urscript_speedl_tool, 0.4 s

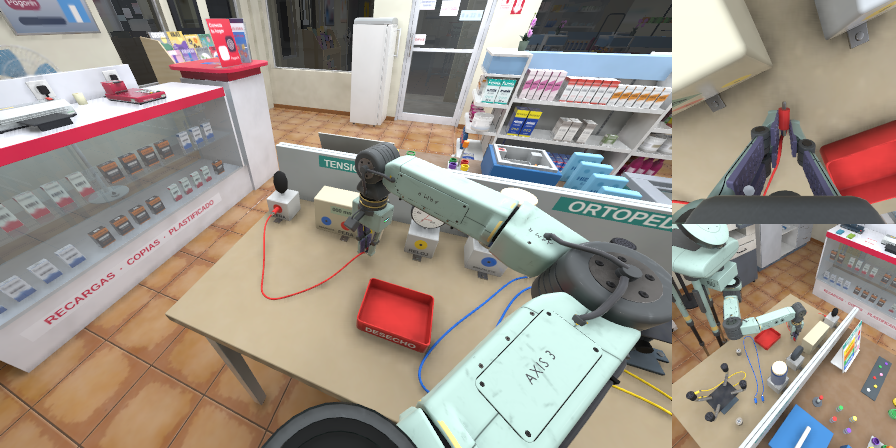R 86 463 451, 1 100 1, 70 0 -72, 12. Base. Camera 518, 0 64 76, 100 0 0

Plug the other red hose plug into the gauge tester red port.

speedl(in_tool([-0.073, -0.188, -0.037, 0.01, -0.01, -0.93]), a=5)
rq_move(254)
set_base([0.000, 0.000, 0.000])
